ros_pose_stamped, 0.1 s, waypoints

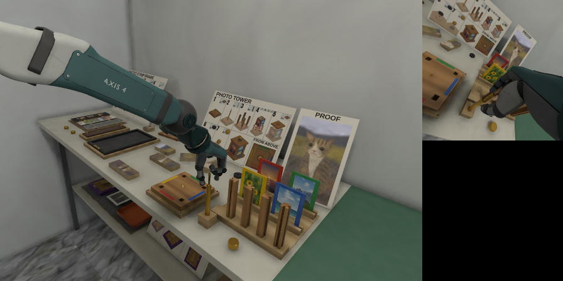R 494 -617 154, 6 3 -100, 48 -88 0, 20, tips 15 22 124, 15 71 125, 7 43 75. Base. Camera -129 -523 535, 91 -13 -39, -12 -99 5
pose: {position: {x: 0.4936, y: -0.6168, z: 0.1537}, orientation: {x: -0.968, y: -0.247, z: -0.032, w: 0.008}}
gripper: {position: 0.0195}
thumb: {thumb_x: 0.0147, thumb_y: 0.0225, thumb_z: 0.1244}
index: {index_x: 0.0154, index_y: 0.0707, index_z: 0.1252}
middle: {middle_x: 0.0065, middle_y: 0.0433, middle_z: 0.0747}
base: {forward: 0.0000, left: 0.0000, turn_left: 0.000}

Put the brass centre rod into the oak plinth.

pose: {position: {x: 0.4928, y: -0.6168, z: 0.1234}, orientation: {x: -0.968, y: -0.248, z: -0.031, w: 0.010}}
gripper: {position: 0.0194}
thumb: {thumb_x: 0.0148, thumb_y: 0.0223, thumb_z: 0.1244}
index: {index_x: 0.0153, index_y: 0.0709, index_z: 0.1252}
middle: {middle_x: 0.0065, middle_y: 0.0433, middle_z: 0.0748}
base: {forward: 0.0004, left: 0.0000, turn_left: 0.001}
